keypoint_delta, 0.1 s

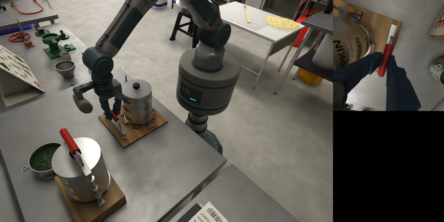R -200 606 570, 1 100 0, -76 1 -65, 16. Camera 707, 3 71 71, 100 -5 0

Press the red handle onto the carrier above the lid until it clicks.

R504451504488501489513500511
